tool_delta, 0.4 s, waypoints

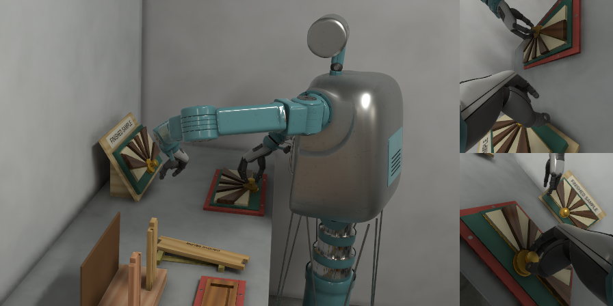R 131 711 1729, 0 100 0, -100 0 -8, 22, tips 14 28 124, 25 64 125, 6 65 125. L -160 666 1609, -41 88 26, -66 -8 -75, 26, tips 15 -18 124, 15 -75 126, 7 -44 74. Base. Camera 1529, 2 34 94, 100 -7 0

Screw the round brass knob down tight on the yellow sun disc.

R500500500501499473501t500499500i500501500m500501500 L500500500t500500500i500500500m500500499 B500500500
